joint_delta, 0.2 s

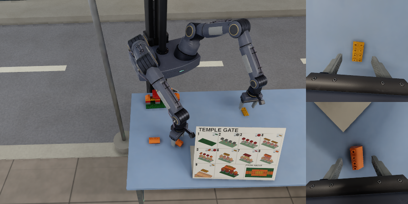R joints 1 69 5 57 -30 59 -12, 631 -168 34, 0 0 -100, 49 -87 0, 73. L joints 7 56 -12 70 -13 50 -18, 581 328 49, 0 0 -100, -21 -98 0, 74. Torso joints 516. Base. Camera 1224 -511 1185, -61 21 -77, 35 94 -2

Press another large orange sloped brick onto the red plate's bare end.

R504516497495498487500472 B500500500
